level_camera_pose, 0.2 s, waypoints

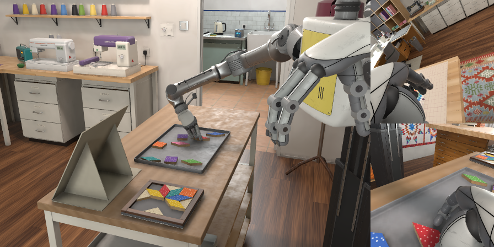R 70 635 1535, 47 88 6, 12 0 -99, 27, tips 15 21 123, 17 81 124, 7 47 80, -11 44 71. L 179 169 442, 0 100 0, 99 0 14, 104, tips 9 10 133, 25 -112 135, 7 -113 135, -11 -113 131. Base. Camera 651, 0 35 94, 100 0 0
R518659634547588506512500401027t500500500i500500500m500500500r500500500 L545542360500600500599500514104t500500500i500500500m500500500r500500500 B500500500

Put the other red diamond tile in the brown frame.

R518659634547588506512500401021t501505500i501496500
